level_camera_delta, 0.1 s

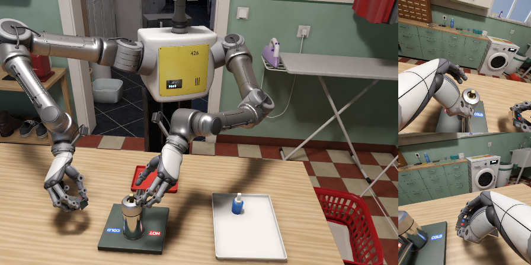R -308 671 686, 57 77 -30, -47 1 -88, 21, tips 15 30 134, 29 67 136, 7 68 135, -11 46 60. L -125 600 663, -67 71 -20, -29 0 96, 67, tips 12 -9 134, 26 -92 136, 7 -92 135, -11 -43 72. Base. Camera 773, 3 52 85, 100 -6 0

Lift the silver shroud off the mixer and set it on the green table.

R494538501500499500486t507542481i494476490m498481491r500500500 L486529494499499500501t500500500i500500500m500500500r500500500 B500500500
